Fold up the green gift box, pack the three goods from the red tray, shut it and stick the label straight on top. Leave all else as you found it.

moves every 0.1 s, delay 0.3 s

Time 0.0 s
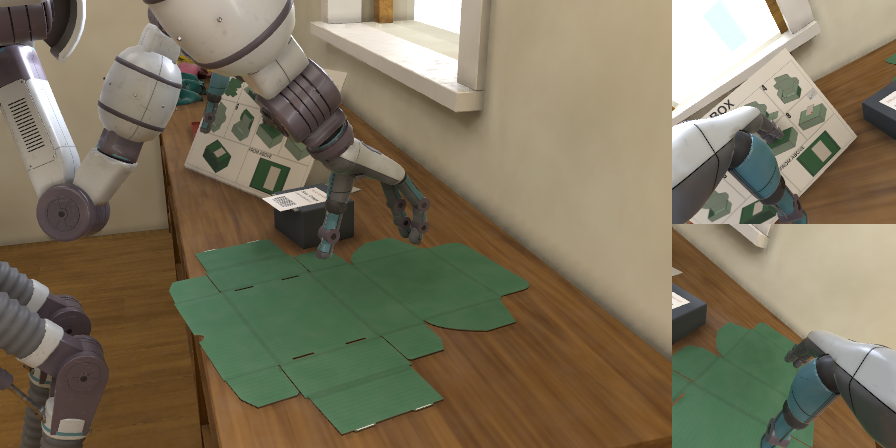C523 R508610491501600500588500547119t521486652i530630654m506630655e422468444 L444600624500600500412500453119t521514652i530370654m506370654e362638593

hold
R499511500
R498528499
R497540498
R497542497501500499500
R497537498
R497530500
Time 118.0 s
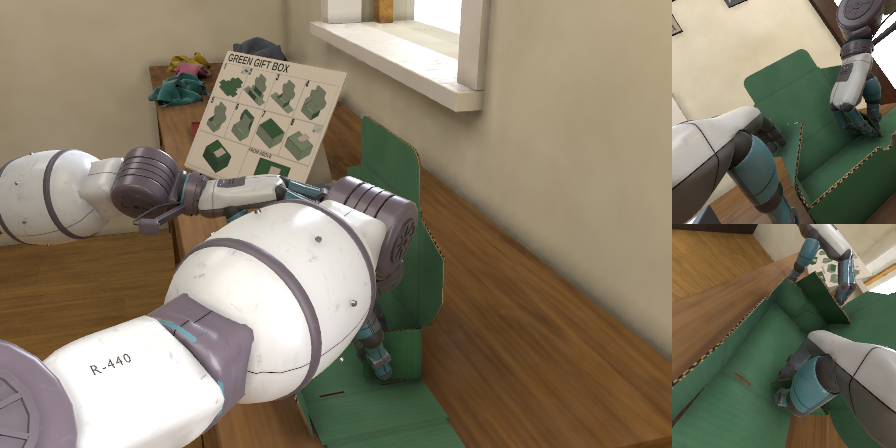C523 R509631445530595498479509597000t521545653i531565655m505559650e444572326 L483616493563578500422563499116t514528645i529391654m506392655e320607525

Ri495480490 Lt500499501
hold
Rt506531487i497481491 Lt501500500i500497501m500485500
Ri504488495m502492495 Lt500502499m500484500
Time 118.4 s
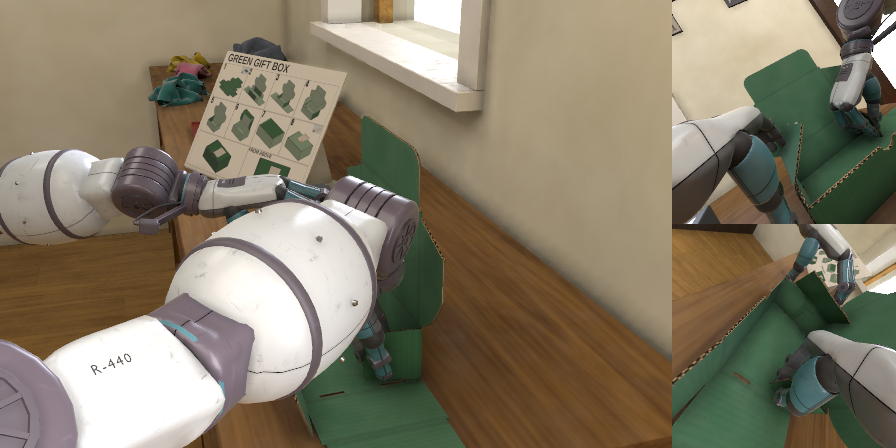C523 R510631445530595498479509597000t523545653i535564655m505559650e444571326 L483616493563578500422563499119t514531643i529391654m506392655e320607525

Li499498501m500484499
Rt505530487i503486494 Li500496500m500487499
Rt504530488i500483493m500494496 Li500495500m500490499
Li502493500m500493500
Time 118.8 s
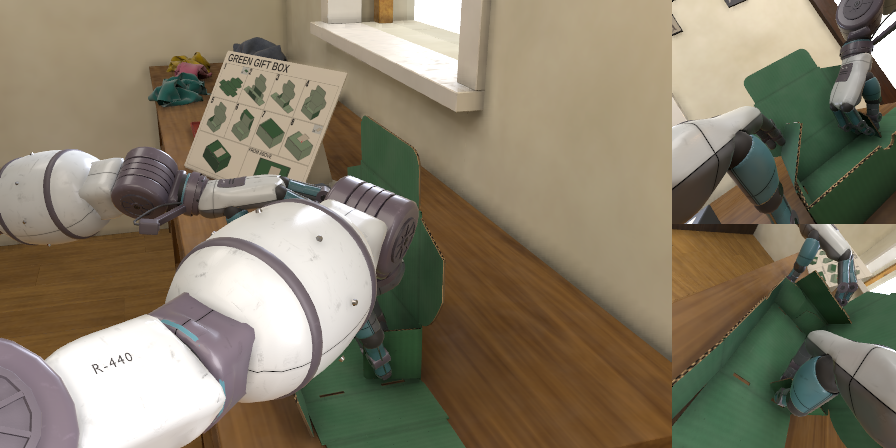C523 R510631445530595498478509597000t522545653i526564654m506559650e444572326 L483616494563578500422563499119t514531644i529388655m506380655e320607525

Li502493499
Li503492499
Li503492498
Li502495499
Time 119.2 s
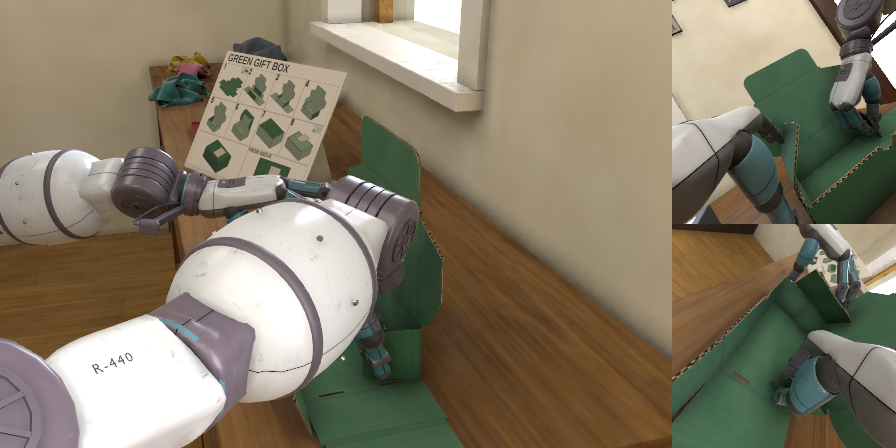C523 R510631445530595498478509597000t523546653i528565655m507560650e444571326 L483616493563578500422563499119t514531644i528383655m505367654e320607525

hold
Li499503501
Li497507502
Rt503529488 L498499500501500503500i496507502
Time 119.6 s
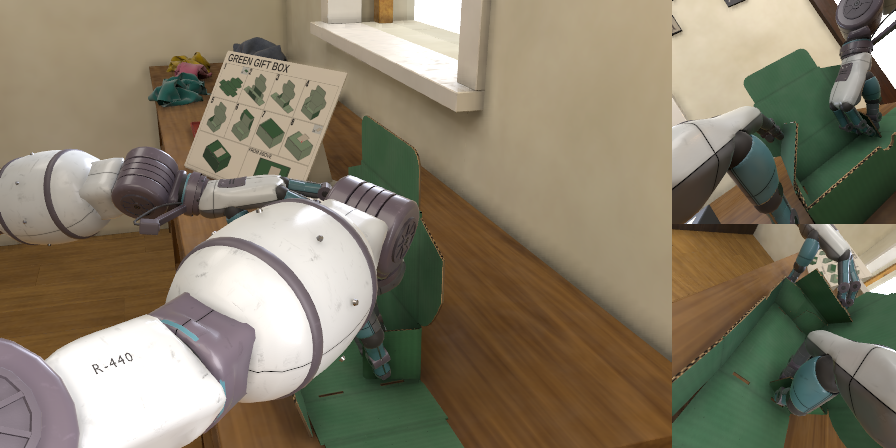C523 R510631445530595498478509597000t523546653i528565655m507560650e444571326 L483616493563578500422563499119t514531644i530374654m505365654e320607525

L492496498501500509500i497507502
L486494495500499514500i500503501
L485496493500497513500i503497500
L485499491500495510500i507490498e504502497
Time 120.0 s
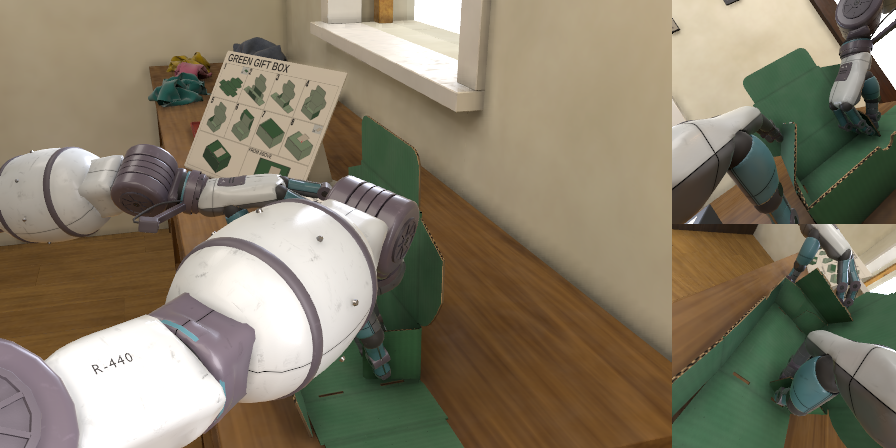C523 R510631445530595498478509597000t523546653i528565655m507560650e444572326 L483616493562579500421562500119t514531644i527378655m505365654e321607526

L487498489500493508500i510485495e504507486
L490497489499491508500i510486495e507512476
L495498489499489506500i506490496
L499499489500487505500i500492496
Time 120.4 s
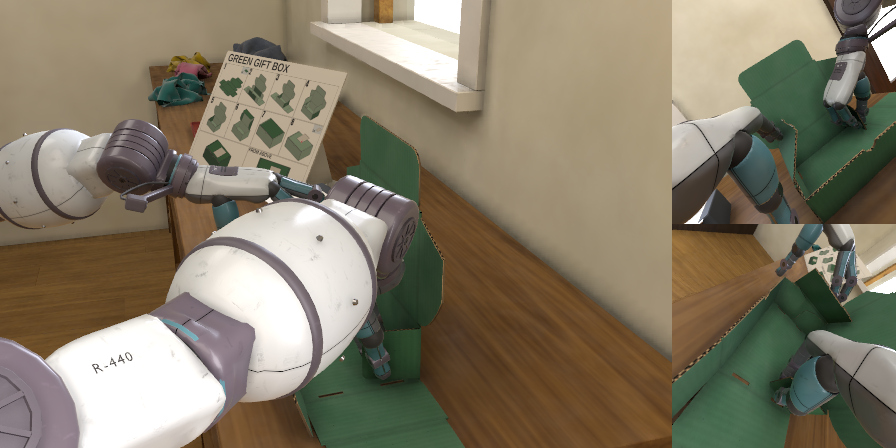C523 R510631445530595498478509597000t523546653i528565655m507560650e444572326 L475614491547588503412547494119t514531644i529372654m505365654e323605529

L501500490500487503500i492499499
Rt502529488m500494497 L502500493500489502500i490504501
L501501497
hold
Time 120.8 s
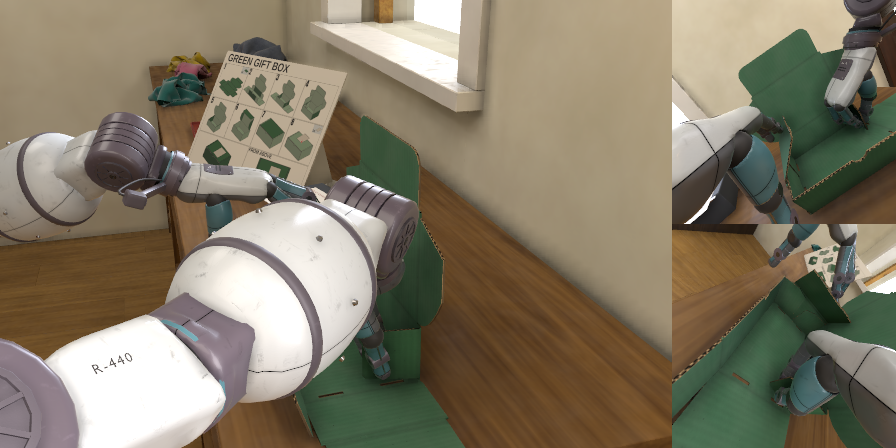C523 R510631445530595498478509597000t523546653i528565655m507560650e444572326 L473613486539592508411540478119t514531644i534362650m506365654e326611516

hold
L501501500i499500500
Lt508482508i505505502m500506500
L501502499501500498500t507478509i505508502m500509500
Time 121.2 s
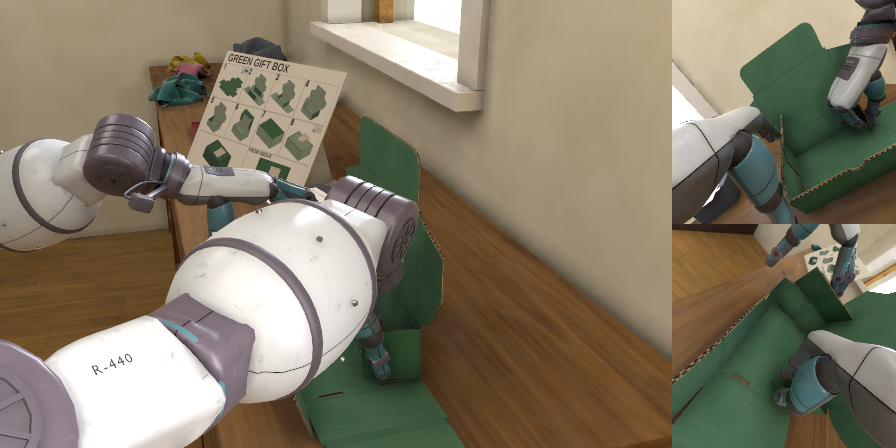C523 R510631445530595498478509597000t523546653i528565655m507560650e444572326 L473613485537592511412539472119t514531644i525367652m506365654e328614507

L501502499501501496500t506478507i505511502m500511500
L500502499501501495500t502485503i502511501m500511500
L501502499502501495500t501488501i501512501m500511500
L501503499502501495500t500496500m500511500
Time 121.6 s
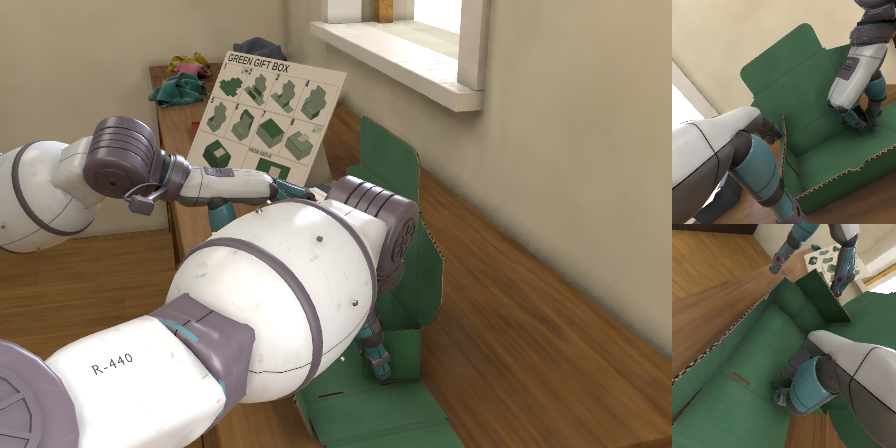C523 R510631445530595498478509597000t523546653i528565655m507560650e444572326 L473613485538592512413540472119t520517650i528370653m506371654e327614506

Rt501529488 L501503499502502495500t500502500i501508501m500505500
L501503499501502495500i501508501m500504500
L501503499501501495500t500495501i501505501m500501500
L501502499502501495500t500481501i501511501m500505500
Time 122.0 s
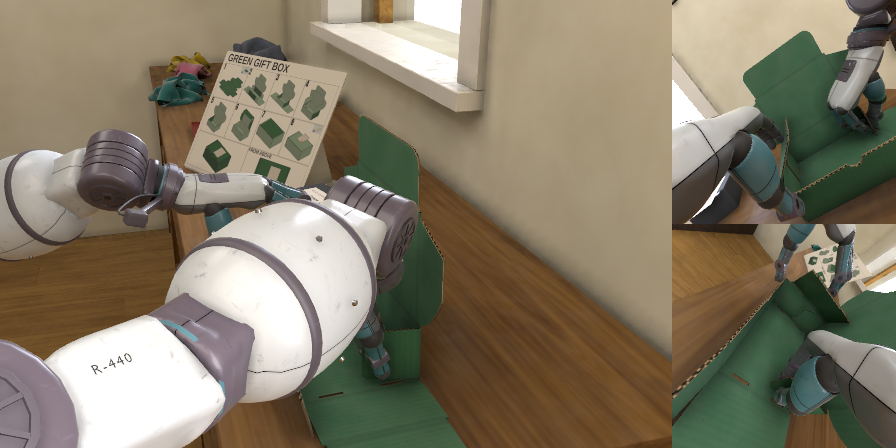C523 R509631445530595498478509597000t523546653i528565655m507560650e444572326 L474614485546588514416548474096t521501653i529382654m506387654e323614505

L501502498502501495500t501470501i501518501m500508500
L501503499502501495500t501469499i501520500m500509499
L501503499501501495500t501480498i500517499m500510499
L501502499501501495500t501487497i500512498m500510499
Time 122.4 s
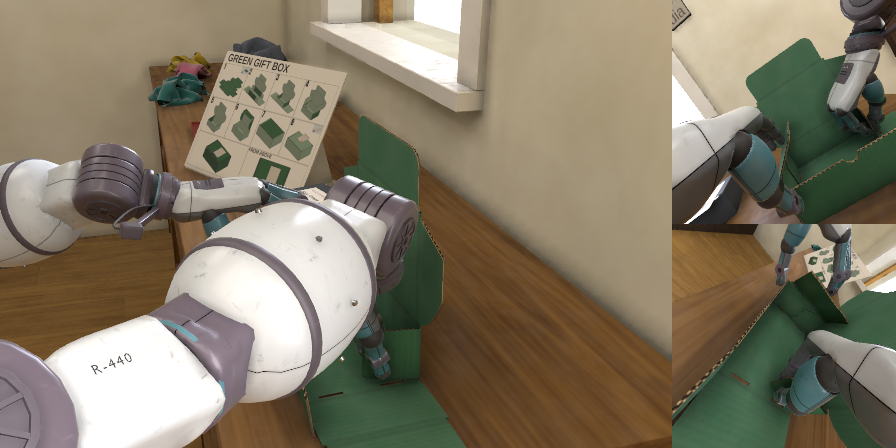C523 R509631445530595498478509597000t523546653i528565655m507560650e444572326 L474614485553584515420555477083t521493654i529389655m506391654e319614504

L502502499502501494500i501511499m500512500
L502503499502502494500t501498499i501506499e492499497
L502503498501502495500t501501500i501503500m500505501
L502503499501501495500
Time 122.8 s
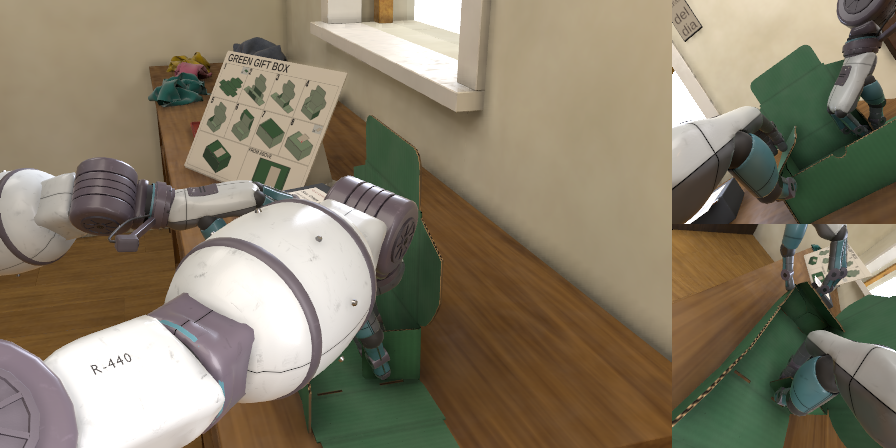C523 R509631445530595498478509597000t523546653i528565655m507560650e444572326 L474614484559579516424561478048t521473653i529406654m506404653e315614502

L503504498501501495500t502502501i500500501m500500501
Rt500529487 L504504497501501498500i500499500
L505503497500500502500t502502500m500499500
L505502497499500504500
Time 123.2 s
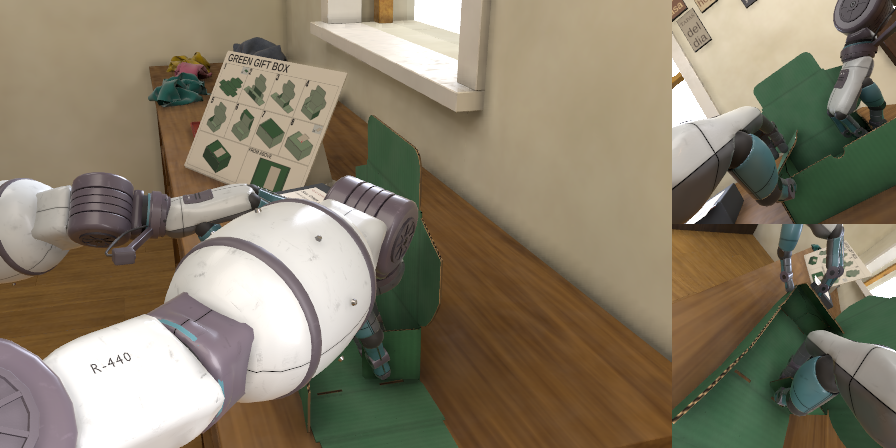C523 R509631445530595498478509597000t523546653i528565655m507560650e444572326 L475615484565574516428567481045t520475653i530408654m506410654e312614500

L505502497499501504500t501501500
hold
L502502499500500501500
L502502499m500499500
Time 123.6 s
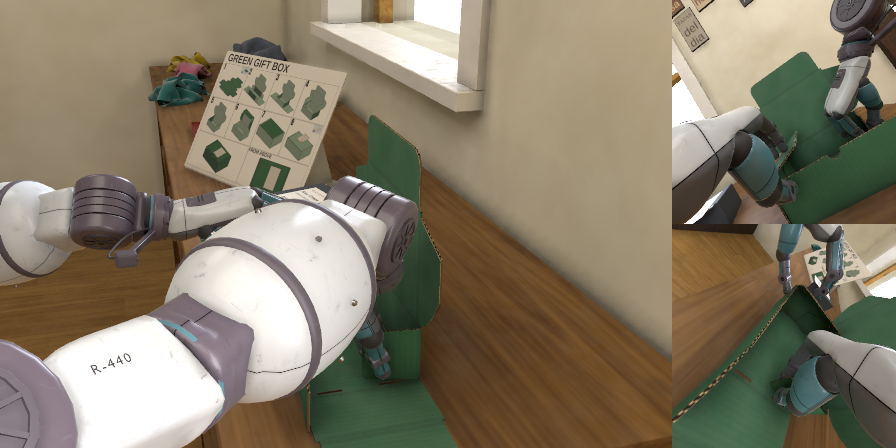C523 R509631445530595498478509597000t523546653i528565655m507560650e444572326 L476615483563576516427565481050t521479653i529407654m506410654e313615499

Lt501500500i501500500
hold
L500501500501501497500
L497502500502503492500
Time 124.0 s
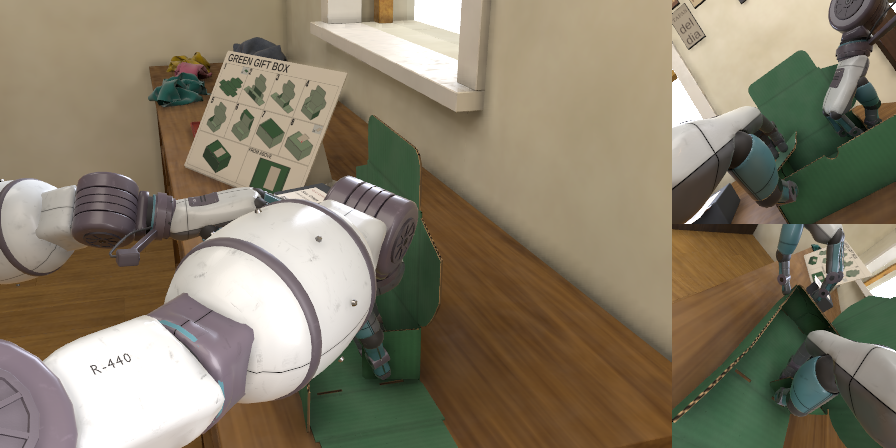C523 R509631445530595498478509597000t523546653i528565655m507560650e444572326 L476616482562577516426564481051t520480653i529407654m506409654e315615500

L495503500502505489500
L495504500502505489500e478499484
L500503500501503496500e494498504
L506502499499502507500
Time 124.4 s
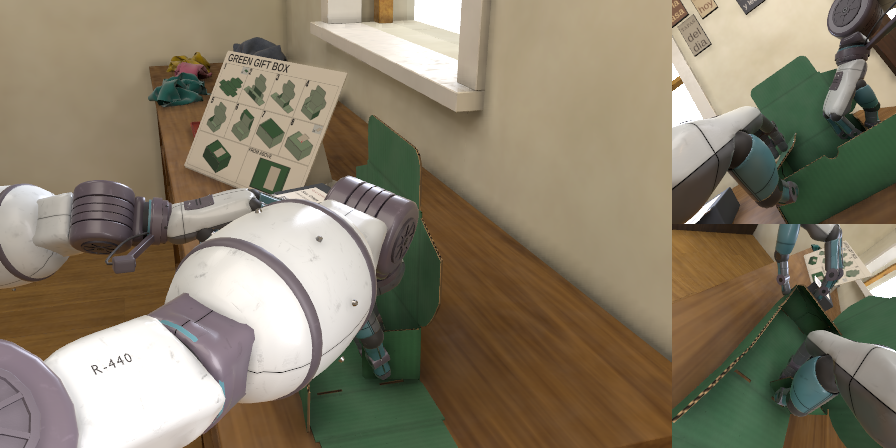C523 R509631445530595498478509597000t523546653i528565655m507560650e444572326 L476616482568572515430570484053t521480653i530405654m506409654e312615499

L510501499498501513500
L510502499497500514500
Rt499529488m500495498 L509503498497500513500
L508503498498501512500
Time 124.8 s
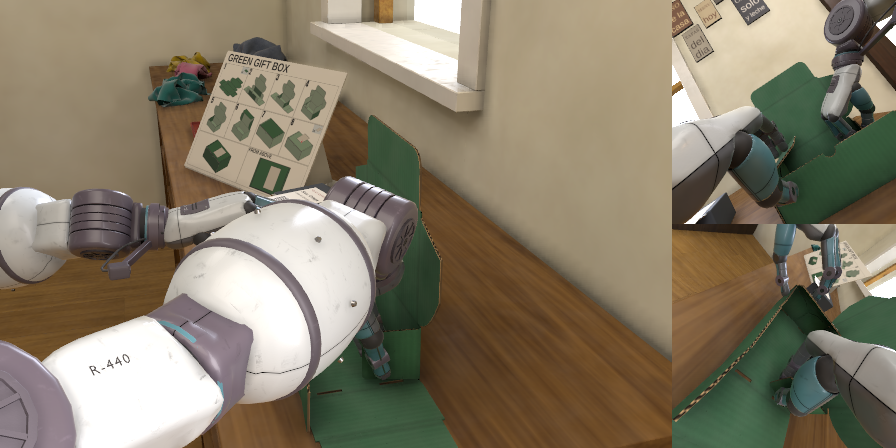C523 R509631445530595498478509597000t523546653i528565655m507560650e444572326 L476616482569571512430570487053t521481653i530406654m506409654e310613502

L508503499498501511500
L509503499498501510500
L508504499498500509500
L507504499498500508500
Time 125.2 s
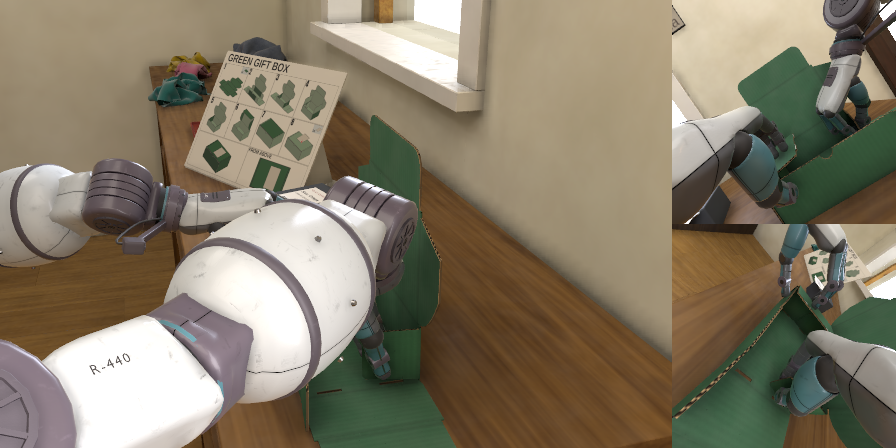C523 R509631445530595498478509597000t522546653i528565655m507560650e444571326 L478617481555583510419556485054t520482653i530406654m506408654e321612513

L506505499499501507500
L505505499499502506500e513496511
hold
L503504500
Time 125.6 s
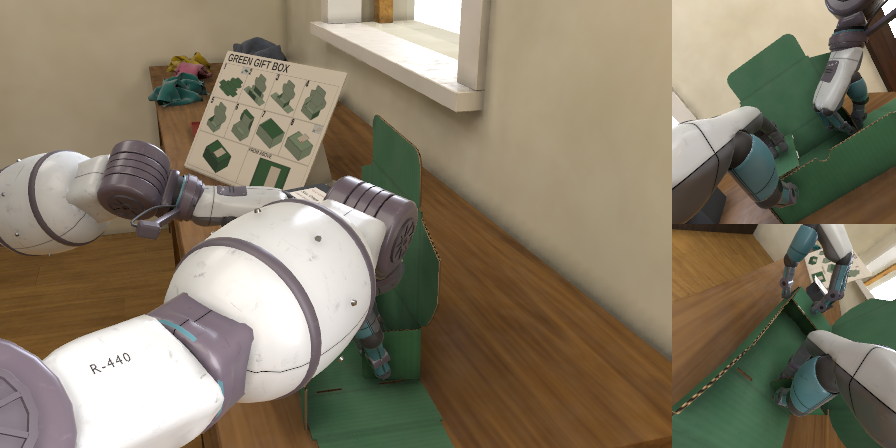C523 R509631445530595498478509597000t522546653i528565655m507560650e444571326 L480618481545589508413546484055t520483653i530406654m506408654e330611516

hold
L502503500
hold
L500504501500503499500
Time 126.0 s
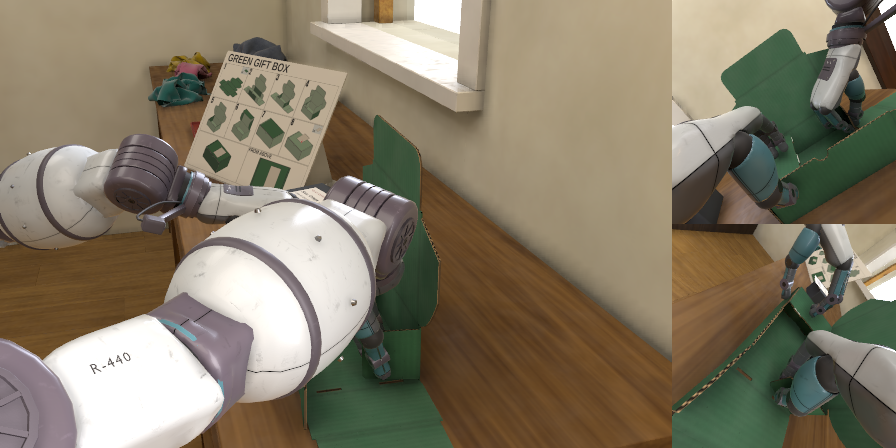C523 R509631445530595498478509597000t522546653i528565655m507560650e444571326 L481619481542590507411543485055t520483653i530406654m506408654e333610519

L496508502500508496500
L495512502500511498500
L499514502499510507500
Rt498530487 L503511502499508511500t500513500i500484500m500483500
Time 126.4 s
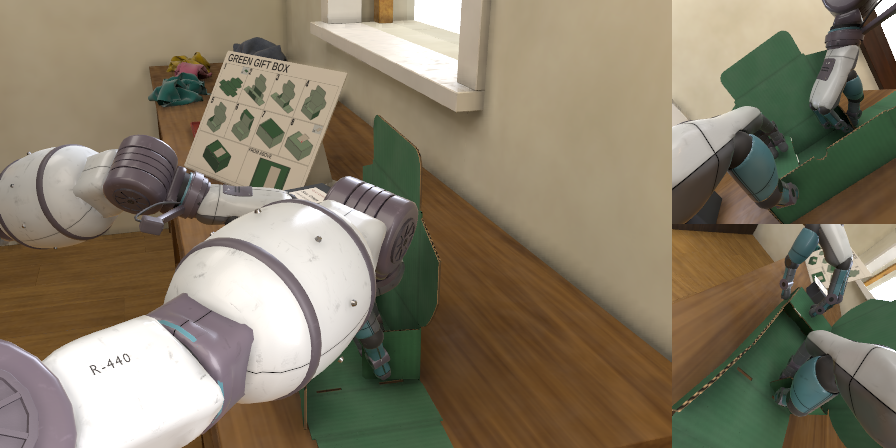C523 R509631445530595498478509597000t522546653i528565655m507560650e444571326 L481619481543590506411544488055t520482653i530406654m506408654e333609520

L503506502499504508500
Lm500487500
Lt500497500i500504500m500504500
Lt500497500i500503500m500504500
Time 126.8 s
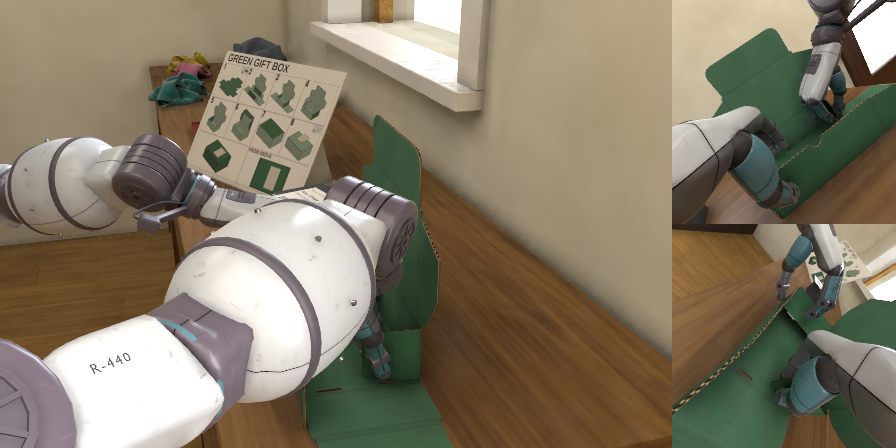C523 R509631445530595498478509597000t522546653i528565655m507560650e444571326 L480623481537593501407537500068t521487653i530398654m506398655e334604531

Lt500502500i500498500m500501500
Lt500505500i500495500m500498500
Lm500497500
Lm499497500
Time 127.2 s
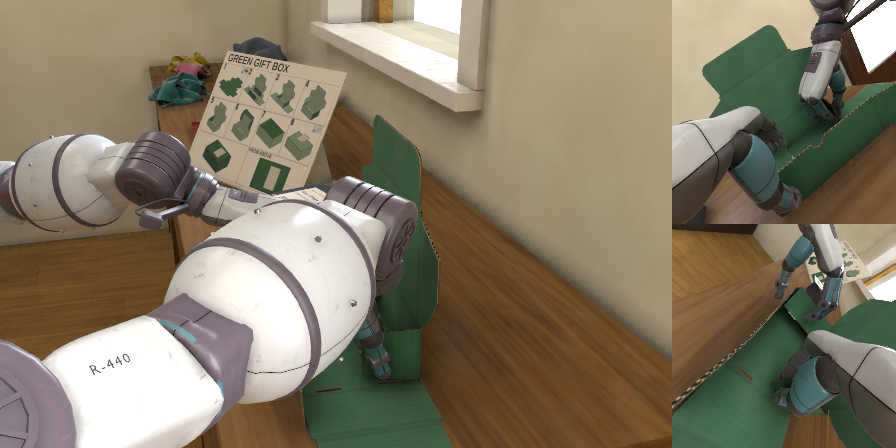C523 R509631445530595498478509597000t522546653i528565655m507560650e444571326 L480623482536593500407536500074t521489653i530395654m506393654e335603533

Lm499497500
hold
hold
hold
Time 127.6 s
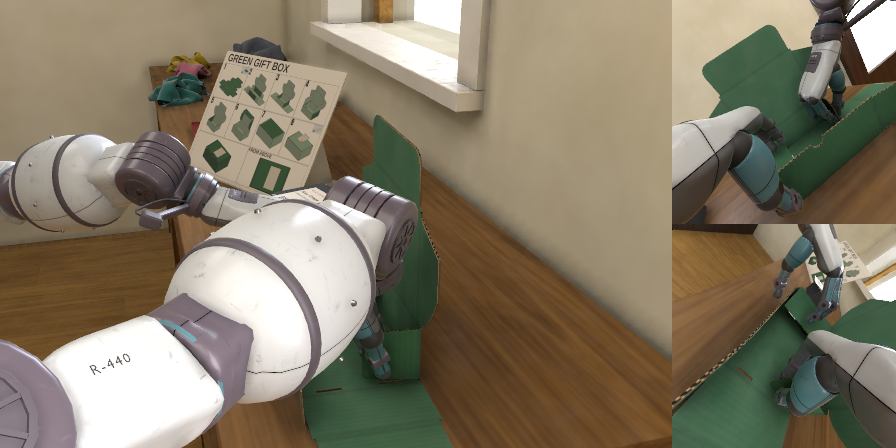C523 R509631445530595498478509597000t522546653i528565655m507560650e444571326 L480623482536593500407536500083t521494653i530391654m506390654e335603533

L501501504500505505500
L501501508501510510500m500500501
L503500511502513509500
L503501509502515505500
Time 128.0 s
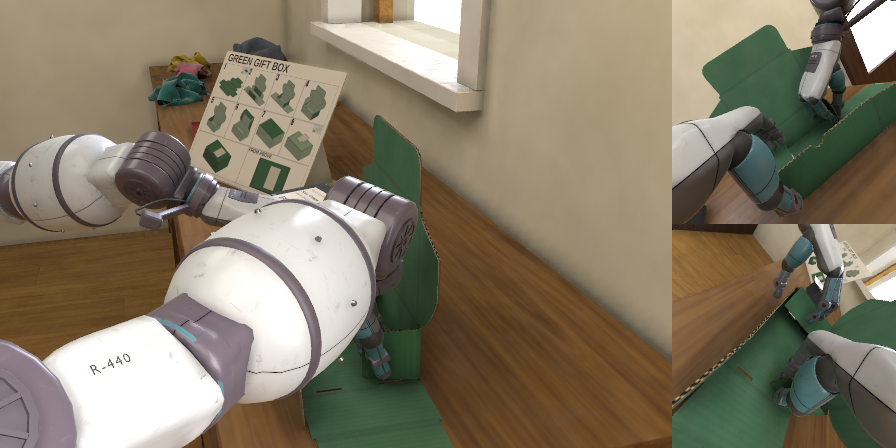C523 R509631445530595498478509597000t522546653i528565655m507560650e444571326 L479624481535594500406535500084t521494653i530391654m505388654e335603533

L502501508502517503500m500501500
L502501509501517502500
L503501509501517502500
L503501509501517502500m499501500
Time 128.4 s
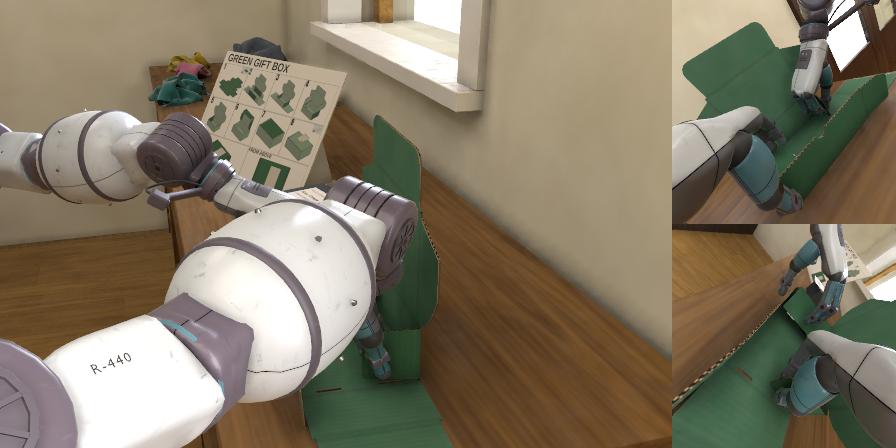C523 R509631445530595498478509597000t522546653i528565655m507560650e444571326 L480624485526596498405526517084t521494653i530391654m506389655e342594546

L504501509502518502500
L504501509502518502500m500502500
L503500509502517503500
L503500509501516503500t499499500
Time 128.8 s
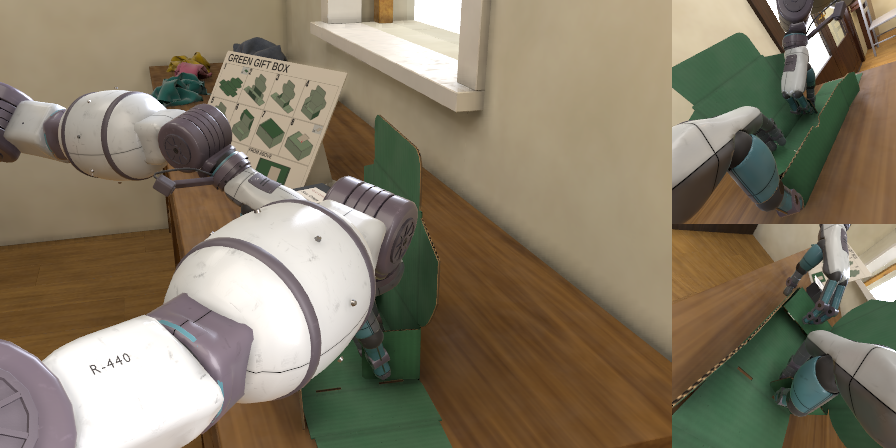C523 R509631445530595498478509597000t522546653i528565655m507560651e444571326 L480624488523597495413523544084t522495653i530391654m506389655e347582559

L502501506500510502500e511483511
hold
L500501501
L501500500500500500500
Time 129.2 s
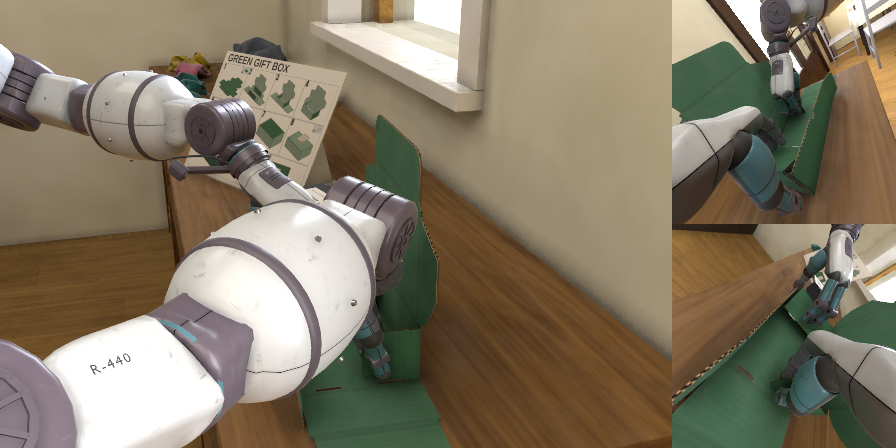C523 R509631445530595498478509597000t522546653i528565655m507560651e444571326 L481624491519598493424519562084t521495653i530391654m506389655e354571568

hold
L501501501
L501501501500501500500t500498500i500503500
L502501503500504500500t500494500i500507500m499500500
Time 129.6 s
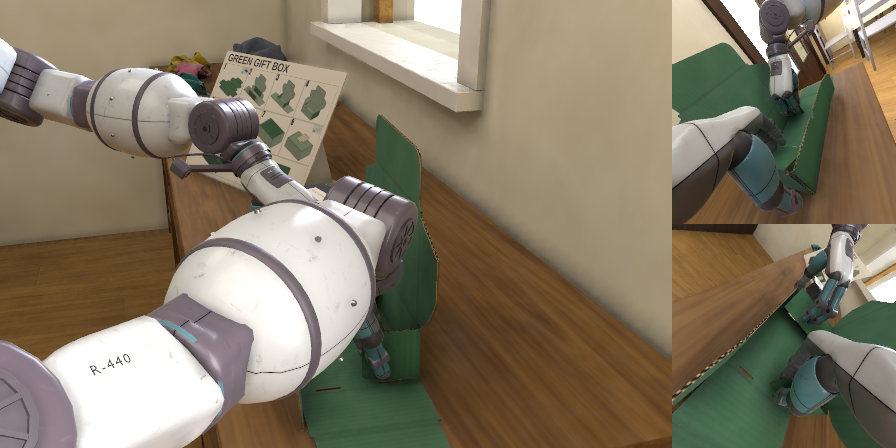C523 R509631445530595498478509597000t522546653i528565655m507560651e444572326 L482623492519598492426519564084t521494653i530391654m506390655e355569569

L504501504501508500500t500491500i500509500m499500500
L506501505501510500500t500490500i500510500m500500499
L507502505501511500500t500489500i500511500m501500500
L507502505501513500500t500490500i500505500
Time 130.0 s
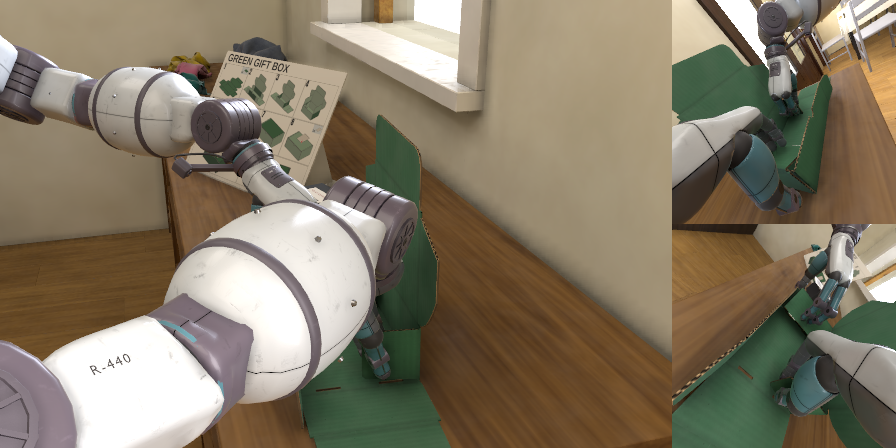C523 R509631445530595498478509597000t522546653i528565655m507560651e444572326 L482624492519598492429519567078t521491653i530395654m506390655e356568569

L508501504502516499500t500498500i499502500m500502500
L509501503502517499500
L509501502502517500500t500499500i500504500m500506500
Rt497530487 L509501502503517500500i500504500m500505500
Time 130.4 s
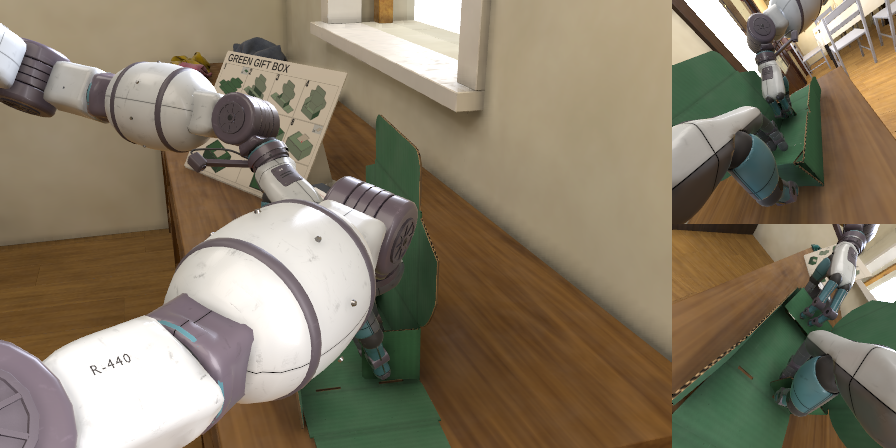C523 R509631445530595498478509597000t522546653i528565655m507560651e444572326 L484624494518598490442519580061t521478653i530404654m506390655e361565570

L509502502503518499500t500497500i500504500
L509502501503518499500t500497500i500505500m500503500
L509503500503516500500t500497500m500503500
L507504499502510500500t500497500i500505500m500503500
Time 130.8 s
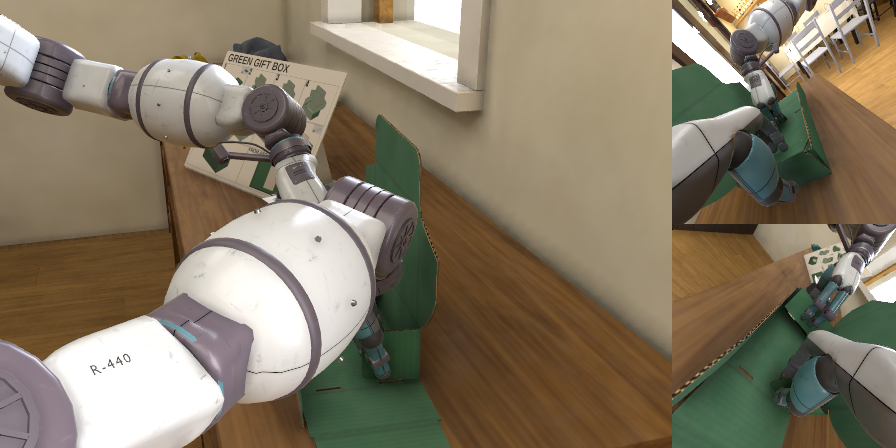C523 R509631445530595498478509597000t522546653i528565655m507560651e444572326 L488624495518598489465516592057t521478653i530406655m506395654e369564568

L503506500t500496499i500505499m500503500
L501504500t500496499m500503500
Li500504500m500503500
Lt500498500
